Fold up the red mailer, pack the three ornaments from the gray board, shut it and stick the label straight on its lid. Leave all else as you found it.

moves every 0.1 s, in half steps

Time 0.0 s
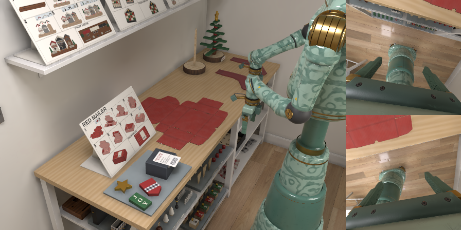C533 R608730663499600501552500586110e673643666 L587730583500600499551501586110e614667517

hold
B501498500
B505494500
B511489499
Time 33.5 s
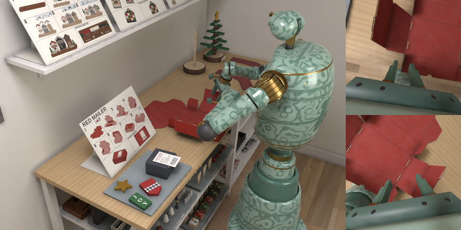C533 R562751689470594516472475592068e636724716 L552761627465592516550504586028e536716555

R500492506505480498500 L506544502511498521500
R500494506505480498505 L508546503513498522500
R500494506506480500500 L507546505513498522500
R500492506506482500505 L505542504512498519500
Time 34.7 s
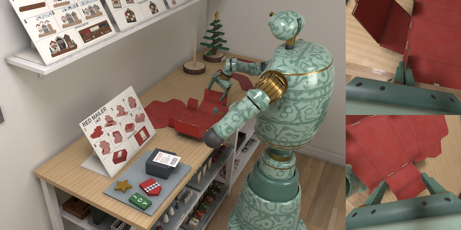C533 R562747693465593514435465568098e638720721 L553773628452585523548504588002e543724553

R501494504505480498500 L492494505485500476500e476478513
R498494506504482499504 L489492507483498470500e472474518
R498496506504484499500 L487492506483498466500
R501500504504486499500 L487494506481498465500
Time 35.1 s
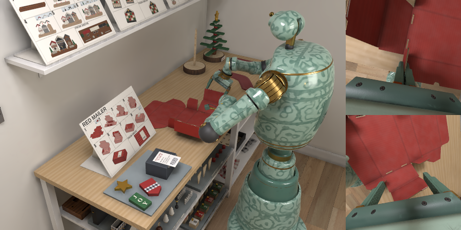C533 R561746694464593513426464557102e639719722 L550771629471595512549504587002e538719556

R501502503504488499500 L485496505481498465500
R501502503503490499503 L485496507481496465500
R499504502503492499500 L485498507481496465500
R499508502 L485498507481496465500
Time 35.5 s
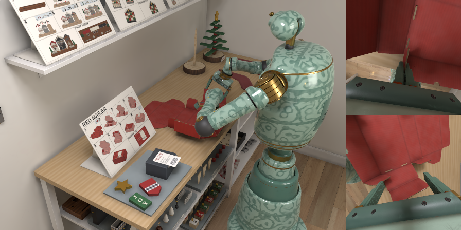C533 R561747694464592513422463551105e640718723 L548770631496600498548504587002e534714561

R500510500500498500500 L485500507480498467500
R500510500 L485502507480498467500
R500512500 L485504507480496467500
R500512500 L485506507480496467500
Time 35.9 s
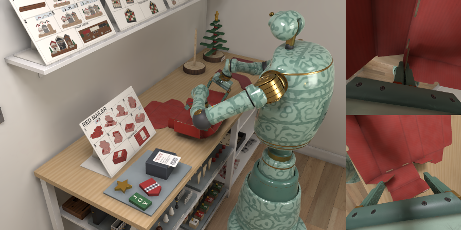C533 R561750694464592512422463551105e641719722 L545769633522596484548504588002e532710569

R500510500 L483508506481498472500
R500510500 L485510505484498475500
L490508503490498486500
L496508501495498496500
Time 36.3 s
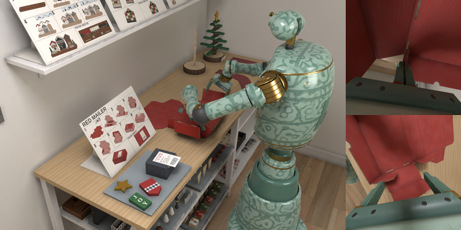C533 R561752694464592512422463551105e642720722 L542769634538589475549503587002e532708577

R501500498
L498508499
hold
hold
R496512501500496500500
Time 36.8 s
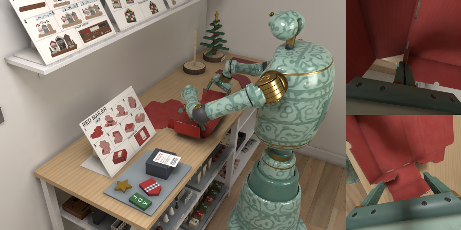C533 R561752694464592512422463551105e642720722 L542769634539589475549503587002e532708578

R491524501500494500500
R493526502
R497518501500498500500
R499508502
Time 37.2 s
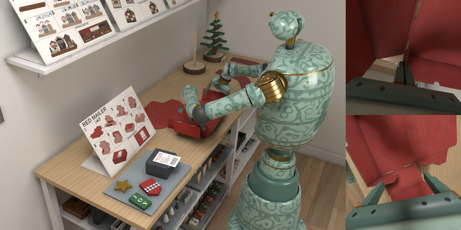C533 R560756694464592511421463548104e642722721 L542769634539589475549503587002e532708578

hold
hold
R499508502 L498508499499500504531
L496502501
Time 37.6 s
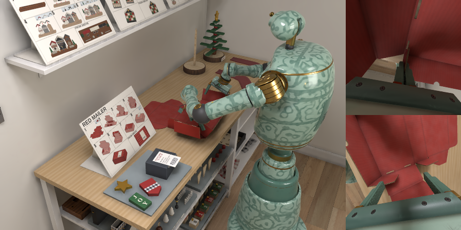C533 R560756694464593511420463548104e642722721 L542770634539589475549503587004e532708578

R499510502 L485476507
R497510503 L472444518
R492510505501502503500 L461440524502498507500
R485510507501504503500 L454454528506498513500e490474516
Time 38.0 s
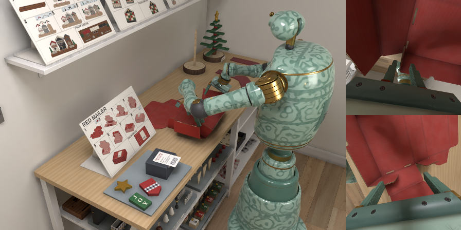C533 R560756695464593510420464549104e642722721 L537761637536590476548505588033e529702580

R478512509501506503500 L443476528510500519500
R475512510503508503500 L433492531514500526500
R476514508503508503500 L430500534514500531500
R476516508501508503500 L428502535516500531500
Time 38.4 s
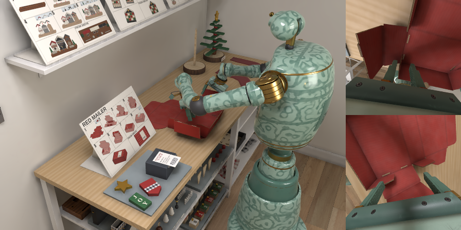C533 R555757697465593512422464552104e638722720 L524758644520597484547505588033e529700583

R478516509501506503500 L428502535518500532500
R480516508 L428502535517500534500
R485516505503504503500 L428502535517500534500
R490516505 L431500532516500531500
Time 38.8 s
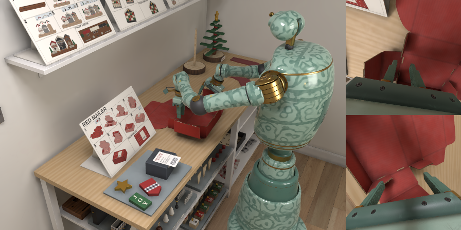C533 R551759698465593514424464554104e636722718 L508758651498600496546505589033e530701584

R493512502 L456500520511500521500
R496510501
hold
hold
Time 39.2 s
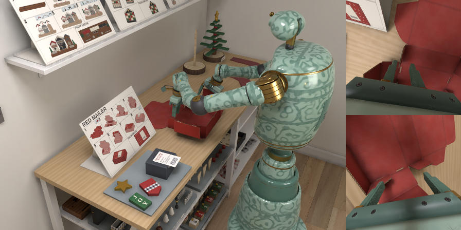C533 R550760699466593514424464554104e635722718 L503758654489599501545504589033e530701585

R497508501
hold
L497504501499500497497
L492524505494500487500
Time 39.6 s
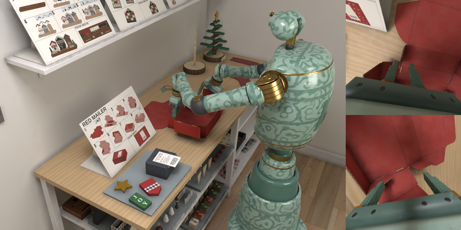C533 R550760699466593514424464554104e635722718 L503759654490600500545504589030e530701585

L487540508489500479496
L489540507489498479500
L490530505491498484500
L490524505494500487500
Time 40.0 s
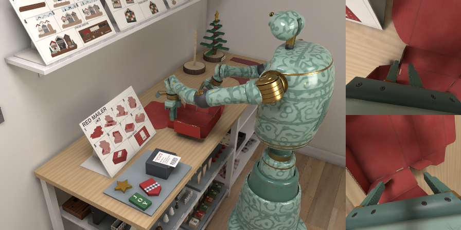C533 R550760699466593514424464554105e635722718 L500767655505600492545505589026e535700598

R497508501501500504500 L490524505494500487500
L495518502
L499510502499500497500
Re507512492 L498506499
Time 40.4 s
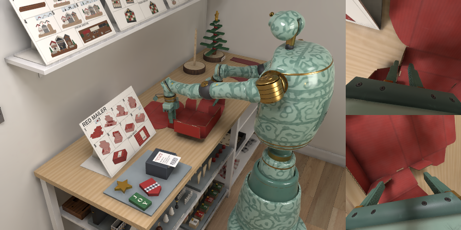C533 R550760699466593513424464554105e635722718 L500770656511599490545504589026e542695611

hold
hold
L498500499499500502474
hold
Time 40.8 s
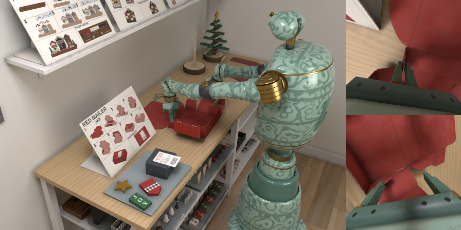C533 R550760699466593513424464554105e635723717 L500771656510599490545504589002e542696611

hold
hold
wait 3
L504502501501500503500
L504498499505500508500e476540438
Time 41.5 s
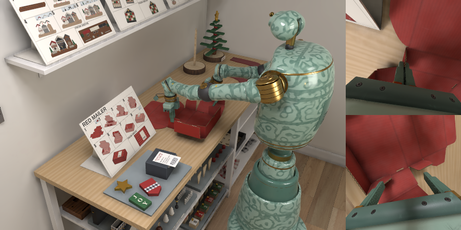C533 R550760699466593513424465554105e635723717 L500770656508599490545505589002e540697608

L505496498510502514500
L508494495513502522500
L513492492515502529500
L518492492516502531500
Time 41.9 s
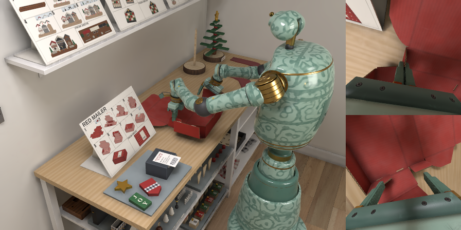C533 R550760699465593513424464554104e635723717 L502768654490599500545505589002e535706590

L519494490516502531500
L519496490516504531500
L521496490518504532500
L521498490516504531500
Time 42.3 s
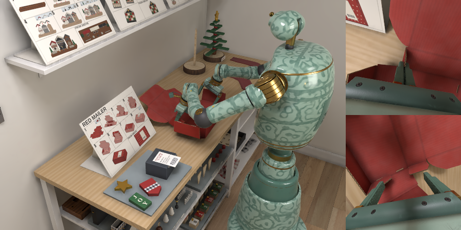C533 R550760699465593513424464554104e635723717 L506767652465593513544504590002e534712575

L521500490516504531500
L522502491514504533500
L522504491514504531500
L521506490512504530500
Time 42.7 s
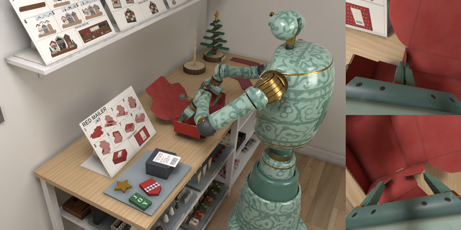C533 R550760699465593513424464554104e635723717 L510766650444579525544503590002e537717566

L520508492511504528500
L515508495506504517500
L510506497502504507500
Le496496501
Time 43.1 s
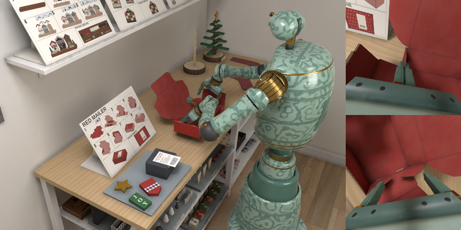C533 R550760699465593513424464554104e635723717 L511766649435569530544503590002e540721562

hold
hold
R499512502498500495500
R497518503493500489500
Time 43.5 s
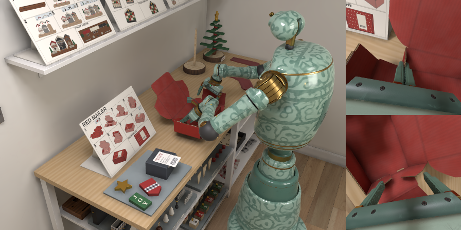C533 R550760699469594511423468555104e634722717 L512766649435569530544503590002e539720562

R497520503490498486500
R497520503490498486503
R497520503490498486503
R499520502492498487500
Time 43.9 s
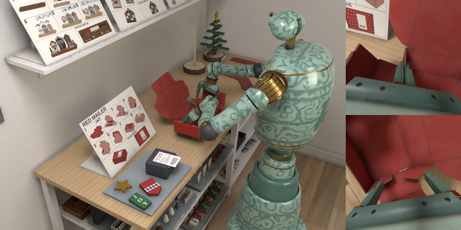C533 R549762699481598501419483556107e629720716 L512766649435570530544503590002e539720562

hold
R502514501501500498500
hold
hold
L502506501496502499531
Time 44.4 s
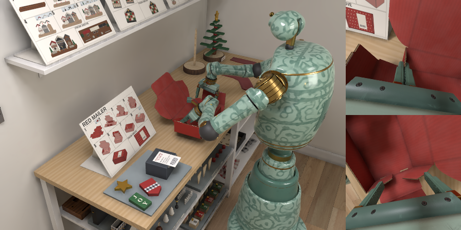C533 R549763699482598501418485556107e628719716 L512766649435570530544503590002e539720562

hold
hold
L499500502500502500500
R502512501500500500497 L499498502
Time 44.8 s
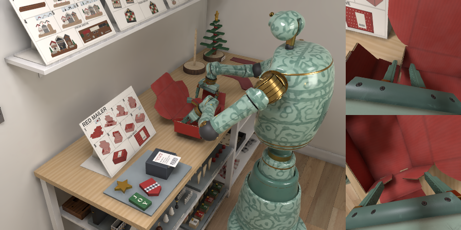C533 R549763699482598501418485555108e628719716 L512767649436570530545504589033e539720562

R504512499502500501500 L502486501
R507512498503500503494 L503472499
R507512498 L506464496
R507512498502500501494 L509460493499500496503
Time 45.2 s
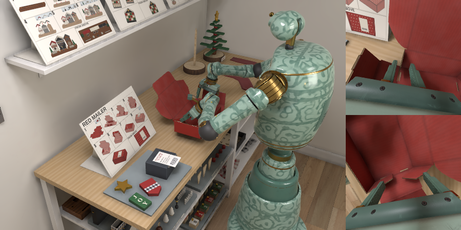C533 R549762699481598502418483555097e629720716 L513761648436571530546503589033e539719561

R510512495502498501500 L514460484497500484500
R508512495502498501494 L520462475496500475503e482478479
R511512493 L525462466496502469500
R510512495500498500494 L526462463498502463503
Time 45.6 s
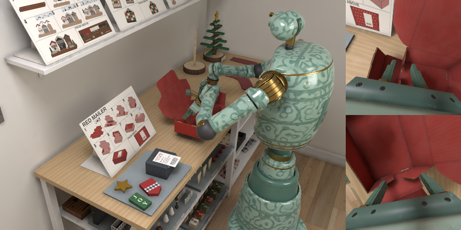C533 R551763698480598502418482554084e630720717 L518752643451582529546496588042e535715557

R511514493500496500500 L527462461497502461500
R510514495501496498493 L523466459499502461504
R510514495 L511472457503502463500
R510514495499496496494 L500482453509504465505
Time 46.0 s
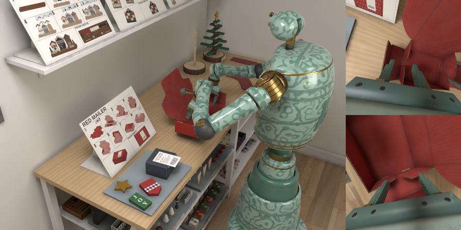C533 R552763697480598502417482553071e631721717 L521745634475592531545483587051e533708547

R511516493498496495500 L487490448514506467500
R510516495498496495494 L476498444520506469505
R510516495498496495500 L465502443524504470500
R510516495496494492495 L465506445525504473503
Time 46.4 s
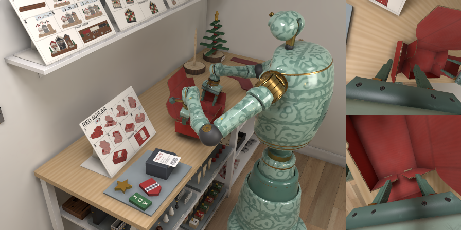C533 R553764696482598500415485550059e631721717 L516745622497589545542460581059e536703530

R510516495496494492500 L468516452527504474500
R510516495497496490494 L476528461527504474500
R512518496496498488500 L482546474528504476500
R510516497494498487497 L488562485529506479500
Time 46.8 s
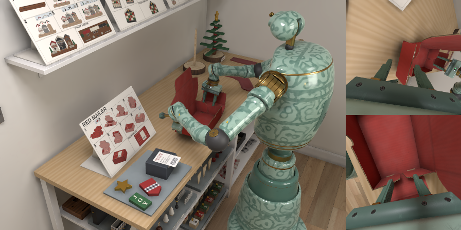C533 R554764695488599496413491549049e630720717 L511753614515577562535437570059e542702521

L495574492529506479500
L498572495528504481500
R505514498498500495500 L501546498517502489500
R504516495
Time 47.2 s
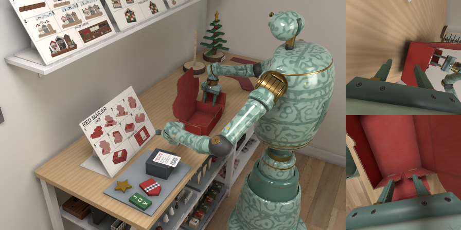C533 R554764695491599494413495549049e629719717 L511765613525564573529423557059e546712524

R502516494498500495500 L499502502500500500500
hold
hold
hold
hold
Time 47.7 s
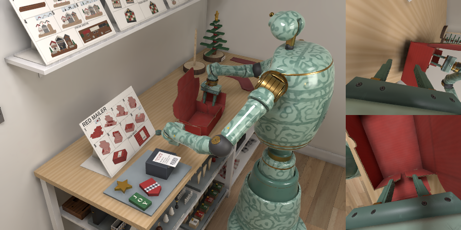C533 R554764694491599494413496549049e628719716 L511765613525564573529423557059e546712524

hold
hold
L497500501
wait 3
R504518499498496495500
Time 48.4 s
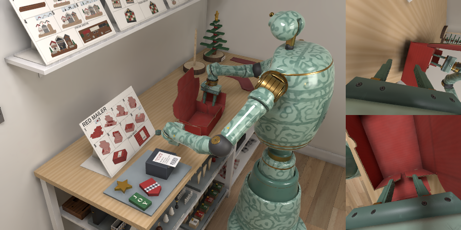C533 R554764694492599494413496549048e628719716 L511765613525564573529423557059e546712524

R506520500497494490494
R506520502496496488500
R506522502496498488492
hold
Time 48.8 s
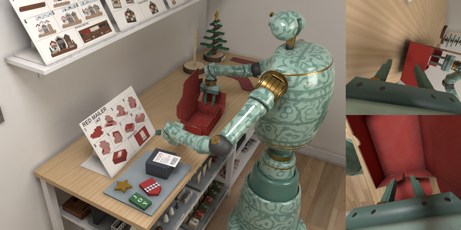C533 R555765694498599490411503546037e626718716 L511765613525564573529423557059e546712524

R502516501499500496500
hold
hold
L508518520505500498500
